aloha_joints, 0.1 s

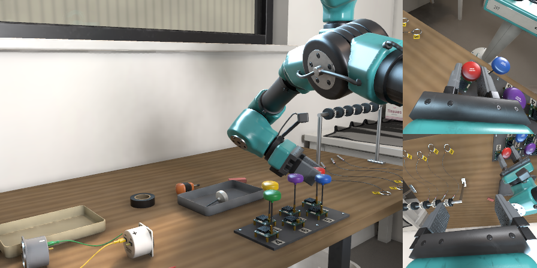R joints -11 30 84 -21 70 19, 658 -258 328, 0 0 -100, 0 100 0, 94. L joints -21 76 49 26 103 49, 615 -103 89, -79 -34 -50, -40 92 0, 33. Camera 117 720 357, 72 -67 -18, -68 -73 -1
[-0.367, 1.319, 0.862, 0.452, 1.796, 0.860, 0.35, -0.186, 0.532, 1.473, -0.366, 1.226, 0.327, 1.00]

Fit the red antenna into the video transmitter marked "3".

[-0.367, 1.319, 0.861, 0.454, 1.799, 0.861, 0.51, -0.187, 0.531, 1.474, -0.366, 1.226, 0.327, 1.00]
